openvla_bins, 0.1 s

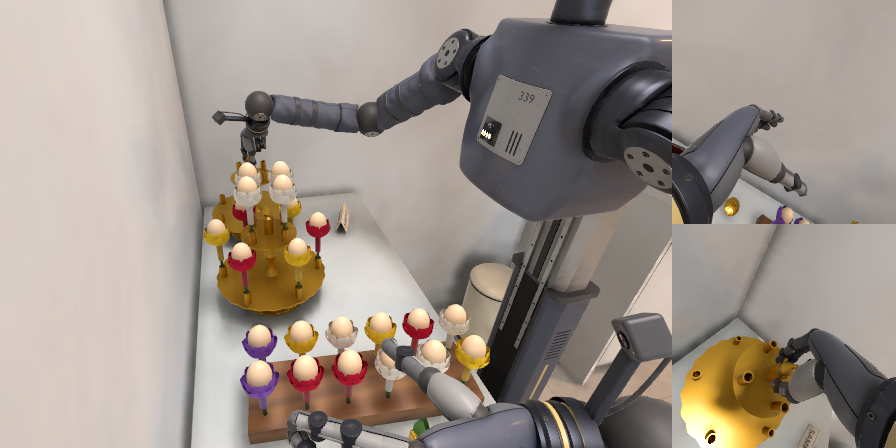R -256 -183 1136, -3 85 53, -40 -50 77, 22, tips 15 27 124, 24 65 125, 5 64 125, -10 43 56, -22 42 51. L 15 135 319, -75 -24 62, 67 -29 69, 96, tips 15 12 123, 21 -106 124, 4 -106 125, -13 -107 122, -28 -104 102. Base. Camera 691, 3 -85 -53

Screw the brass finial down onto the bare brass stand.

128 128 128 128 117 121 71 128 127 128 128 129 128 128 129 128 128 128 128 128 128 128 128 128 128 128 128 128 255 128 128 128 128 128 128 128 128 128 128 128 128 128 128 128 128 128 128
